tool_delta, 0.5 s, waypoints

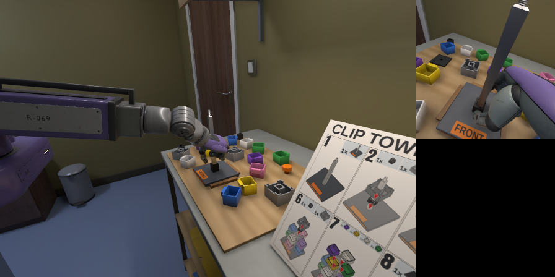R -11 317 662, -13 92 37, 93 -1 36, 20, tips 15 19 122, 15 75 123, 7 33 78, -8 28 71, -17 31 62. Base. Camera 395, -3 34 94, 100 10 0

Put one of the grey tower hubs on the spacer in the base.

R484426490514511478520t500488500i500514499m499502508r499503507l499502508 B500500500
